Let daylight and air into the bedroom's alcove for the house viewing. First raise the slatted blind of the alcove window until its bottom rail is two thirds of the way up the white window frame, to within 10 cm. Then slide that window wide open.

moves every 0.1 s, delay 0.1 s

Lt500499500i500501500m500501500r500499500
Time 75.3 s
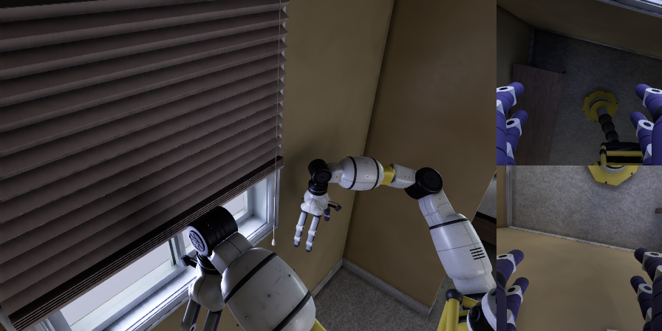C533 R572770525500600500447500415201t529383735i529616735m471616735r471384735e688706528 L478706374500600500553500585202t529617735i529383735m471383734r471617735e555680306

L500499502502500502500t500488500i500512500m500512500r500488500
L499498505505501506500i500512500m500512500r500488500e505491474
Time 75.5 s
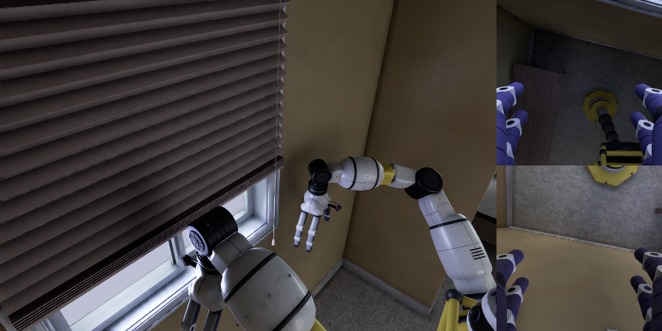C533 R572770525500600500447500415201t529383735i529616735m471616735r471384735e688706528 L478706375499600500553500585202t529615735i529385735m471385735r471615735e555680306

L499496508508502510500t500490500i500511500m500511500r500489500e505489456
L499494511512502514500t500494500i500511500m500511500r500489500e505488440
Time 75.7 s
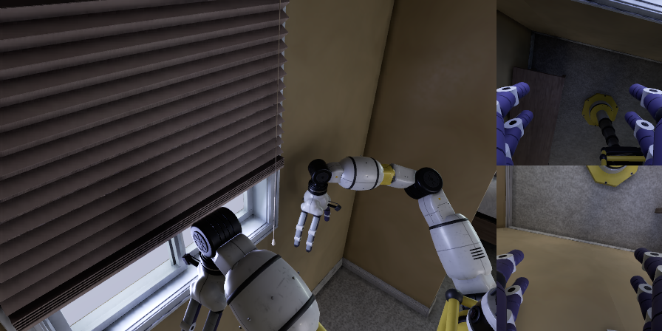C533 R572770525500600500447500415201t529383735i529616735m471616735r471384735e688706528 L477706376495600504554500584184t529605735i529395735m471395735r471605735e556679302

L500493513514502516500t500495500i500511500m500511500r500489500e503492433
L501493514515503516500t500495500i500511500m500511500r500489500e498499433
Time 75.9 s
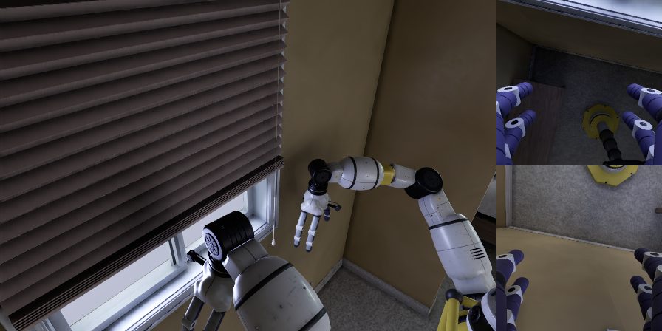C533 R572770525500600500447500415201t529383735i529616735m471616735r471384735e689706528 L476705379484598511555499584173t529601735i529402735m471402735r471598735e556676292

L500493515515504516500t500493500i500511500m500511500r500489500e492507435
L499494514515504516500t500492500i500511500m500511500r500489500e487514439
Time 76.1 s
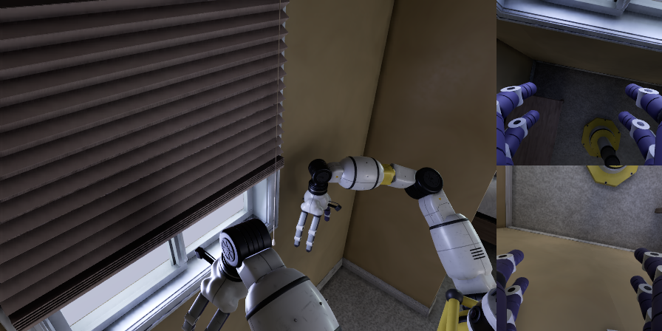C533 R573770525500600500447500415201t529383735i529616735m471616735r471384735e688706528 L476704382473594520556499583163t529598735i529409735m471409735r471591735e557676280

L499494514516503516500t500492500i500511500m500511500r500489500e483520444
L499495514516504515500t500491500i500511500m500511500r500489500e480524449
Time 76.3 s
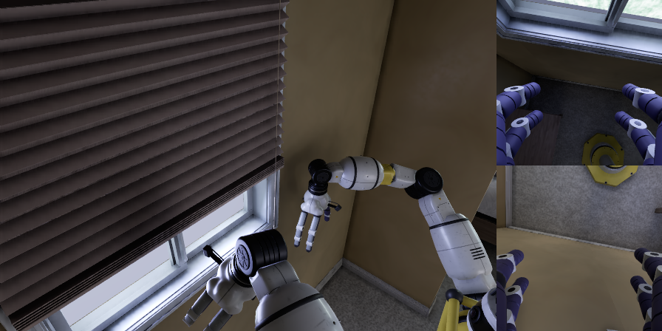C533 R572770525500600500447500415201t529383735i529616735m471616735r471384735e689706528 L475702386463588528558498581150t529592735i529416735m471416735r471584735e555678269

L499495514515504515500t500491500i500511500m500511500r500489500e477528453
L498496513515504515500t500491500i500511500m500512500r500489500e479528459
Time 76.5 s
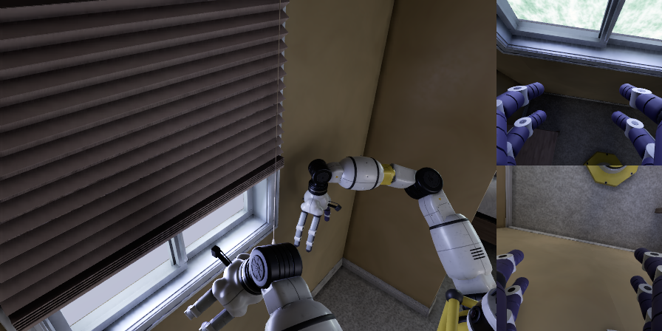C533 R572770525500600500447500415201t529383735i529616735m471616735r471384735e688706528 L474701389454580538560497580137t529586735i529423735m471423735r471577735e551682259

L498496515515504516500t500491500i500512500m500512500r500488500e485525462
L498496515515504516500t500490500i500512500m500512500r500488500e484527467
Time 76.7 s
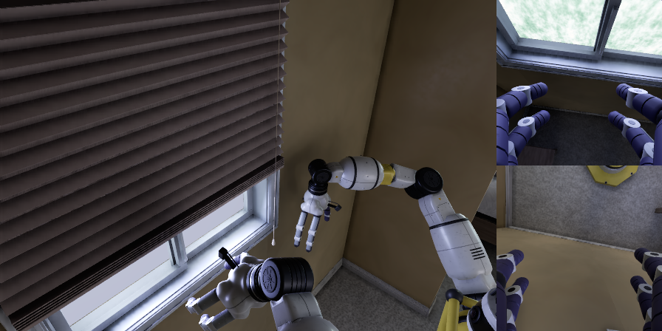C533 R572770525500600500447500415201t529383735i529616735m471616735r471384735e689706528 L473700392446571546562496579125t529580735i529430735m471430735r471570735e547687252

L499496515514504516500t500490500i500512500m500512500r500488500e483527471
L498497514514504515500t500491500i500512500m500512500r500488500e487524473
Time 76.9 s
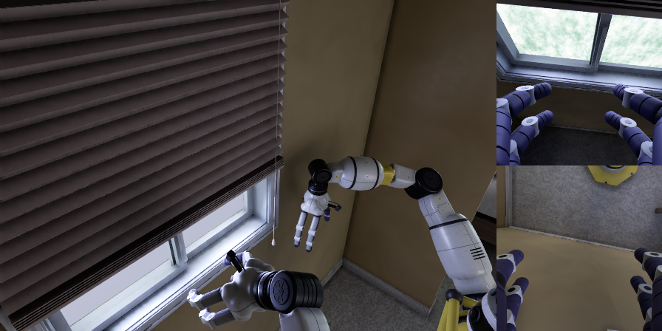C533 R572770525500600500447500415201t529383735i529616735m471616735r471384735e688706528 L473698396439559553563496577110t529573735i529438735m471438735r471562735e545691245

L498497515514504515500t500489500i500512500m500512500r500488500
L498497515514504516500t500489500i500505500m500505500r500495500
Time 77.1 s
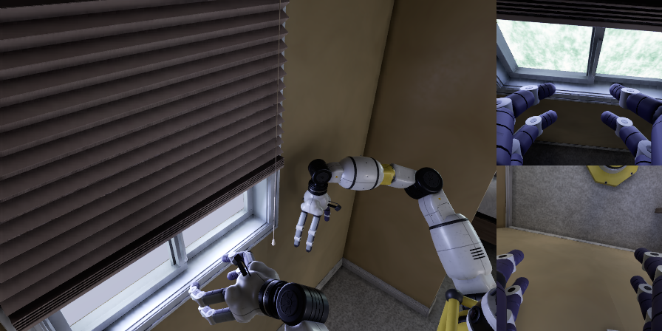C533 R572770525500600500447500415201t529383735i529616735m471616735r471384735e689706528 L471697399435548559565496576097t529567735i529445735m471445735r471555735e542696240

L497498516514504517500t500488500i500504500m500504500r500496500
L497498515513504516500t500488500
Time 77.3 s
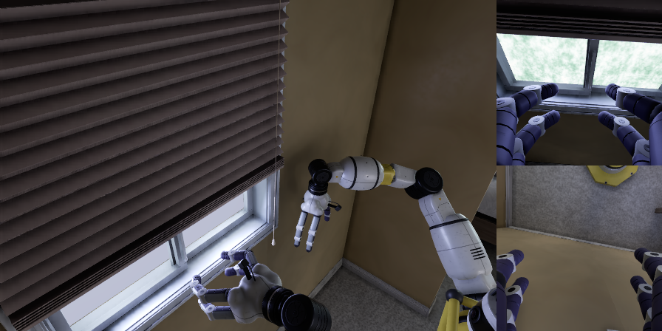C533 R572770525500600500447500415201t529383735i529616735m471616735r471384735e688706528 L471696402431534564567497574085t529559735i529449735m471449735r471551735e541699237

L498498515512504515500t500497499i500508499m500508499r500492499
L499498513511504514500t500490498i500519496m500519496r500481496e486520494
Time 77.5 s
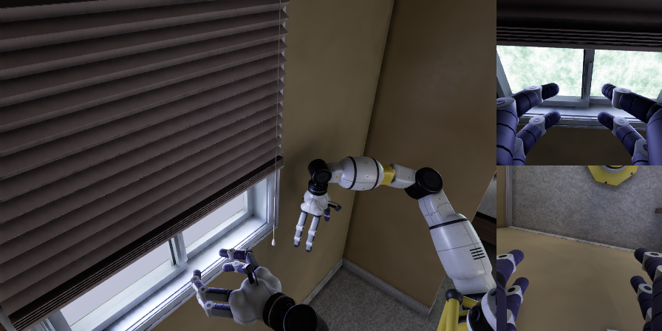C533 R572770525500600500447500415201t529383735i529616735m471616735r471384735e689706528 L470694406429521567569498573076t529552735i529450735m471451735r471550735e539702235

L498500511510503511500t500495499i500506499m500505499r500494499e487518497
L499500509508502509500t500498500i500493501m500493501r500507501
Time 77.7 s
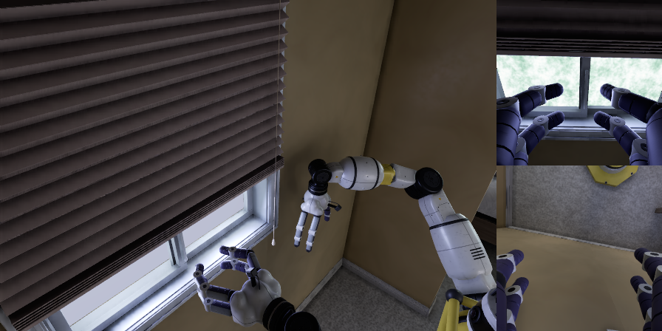C533 R572770525500600500447500415201t529383735i529616735m471616735r471384735e688706528 L470693408429509570570499571060t529548734i529462733m471462733r471538733e536706234

L499500506505502506500
Lt500502501
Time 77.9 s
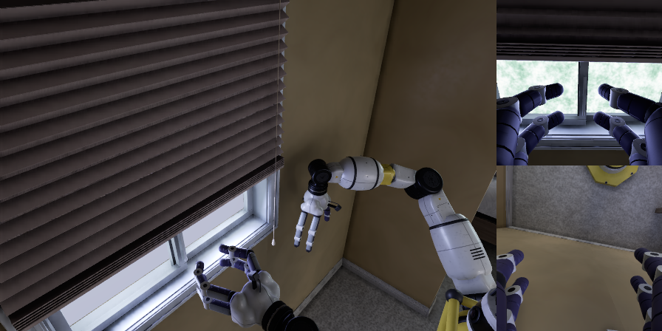C533 R572770525500600500447500415201t529383735i529616735m471616735r471384735e688706528 L469693410429502571571500571066t529547734i529455734m471455734r471545734e534709234

hold
L501499500
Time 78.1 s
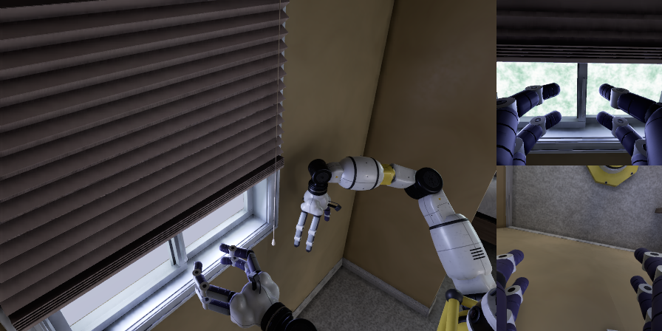C533 R572770525500600500447500415201t529383735i529616735m471616735r471384735e688706528 L469693410430500571571500570071t529549734i529452734m471452734r471548734e533710234

hold
hold
L489503510501499501500
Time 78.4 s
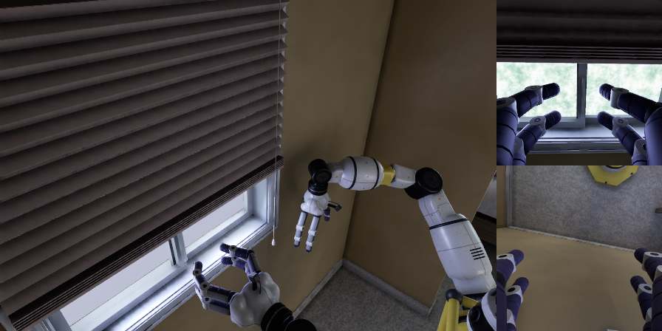C533 R572770525500600500447500415201t529383735i529616735m471616735r471384735e688706528 L469693410430500572572500570072t529549735i529452734m471452734r471548734e532710234

L477505520502499502500e488502522
L466510530502499502500e484504530
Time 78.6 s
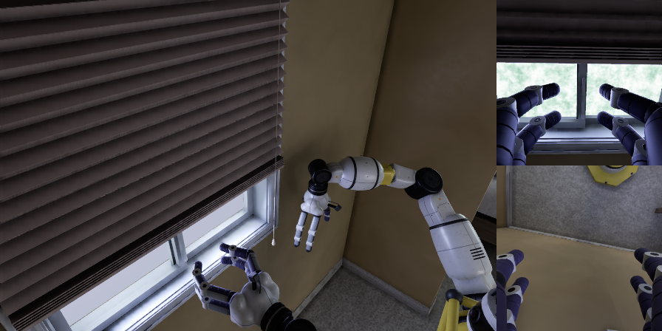C533 R573770525500600500447500415201t529383735i529616735m471616735r471384735e688706528 L468693411430499571571500570072t529549735i529452734m471452734r471549734e532711235

L465508531503499503500e482508532
L464507532504499504500e480513535
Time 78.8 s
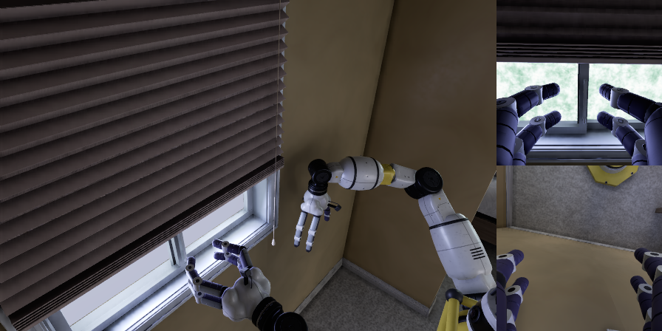C533 R572770525500600500447500415201t529383735i529616735m471616735r471384735e688706528 L461694418429498571571500571072t529549735i529451734m471452734r471549734e529711241

L464505534505499505500e479515537
L467499531505500505500e483513534
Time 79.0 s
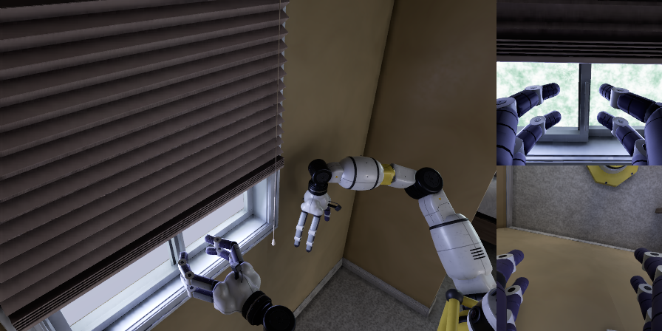C533 R572770525500600500447500415201t529383735i529616735m471616735r471384735e688706528 L454695424429495570570500571072t529549735i529451734m471452734r471549734e525713248

L474489525504500504500e488508529
L485478515503500503500e495501519
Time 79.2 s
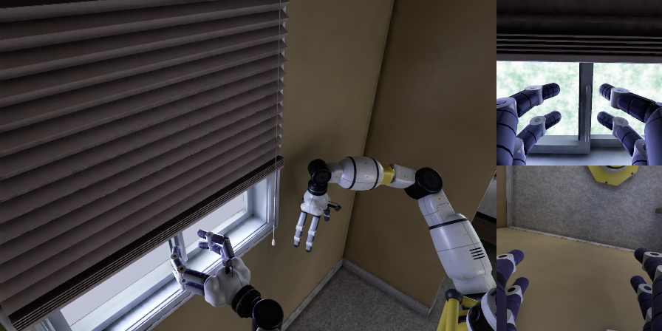C533 R572770525500600500447500415201t529383735i529616735m471616735r471384735e688706528 L447696431429491570570500571072t529549735i529451734m471452734r471549734e522715255

L494471506502500502500e502494510
L500466501502500502500e505490505
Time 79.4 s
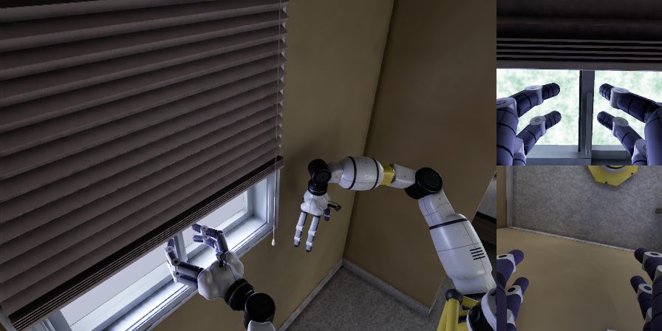C533 R572770525500600500447500415201t529383735i529616735m471616735r471384735e688706528 L443691434429488570570500571072t529549735i529451734m471452734r471549734e520715260

L500465500502500503500e506489504
L500453499504500504500e507488506
